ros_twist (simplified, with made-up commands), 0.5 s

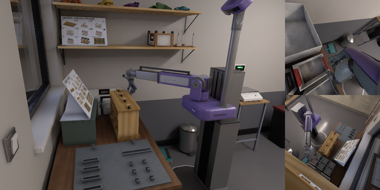R 470 -603 157, 39 14 -91, -78 -48 -41, 18, tips 15 31 122, 24 64 123, 6 64 123, -8 32 79, -18 32 70. Base. Camera 869 1222 757, -27 -91 -31, -96 28 3

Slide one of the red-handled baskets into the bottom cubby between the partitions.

twist: {linear: {x: -0.014, y: -0.032, z: -0.062}, angular: {x: 0.11, y: 0.07, z: -0.70}}
gripper: {position: 0.018}
thumb: {thumb_x: 0.000, thumb_y: 0.000, thumb_z: 0.000}
index: {index_x: 0.000, index_y: 0.000, index_z: 0.000}
middle: {middle_x: 0.000, middle_y: 0.000, middle_z: 0.000}
ring: {ring_x: 0.000, ring_y: 0.000, ring_z: 0.000}
little: {little_x: 0.000, little_y: 0.000, little_z: 0.000}
cmd_vel: {linear: {x: 0.000, y: 0.000}, angular: {z: 0.000}}
